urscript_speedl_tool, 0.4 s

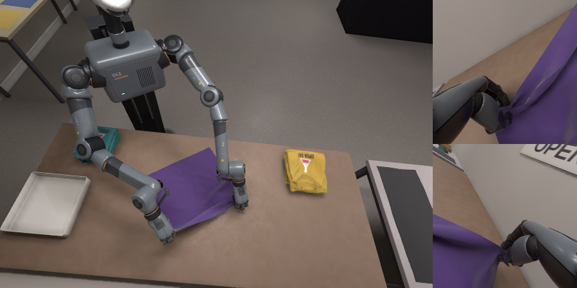R -125 968 91, 13 97 -19, 56 -23 -80, 0, tips 16 43 124, 24 53 126, 6 50 126, -13 48 121. L 181 1070 262, -2 100 0, -35 0 93, 17, tips 18 -35 121, 25 -64 123, 6 -72 124, -14 -68 121. Base. Camera 1085, 6 87 49, 100 -7 0

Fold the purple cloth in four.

speedl(in_tool([0.000, 0.000, 0.000, 0.00, 0.00, 0.00]), a=5) # right
rq_move(255) # right
set_thumb([0.000, 0.000, 0.000]) # right
set_index([0.000, 0.000, 0.000]) # right
set_middle([0.000, 0.000, 0.000]) # right
set_ring([0.000, 0.000, 0.000]) # right
speedl(in_tool([0.000, 0.006, -0.001, 0.00, 0.00, 0.00]), a=5) # left
rq_move(237) # left
set_thumb([0.000, 0.012, 0.007]) # left
set_index([-0.001, -0.003, 0.003]) # left
set_middle([0.000, 0.003, -0.001]) # left
set_ring([0.001, 0.008, 0.000]) # left
set_base([0.000, 0.000, 0.000])
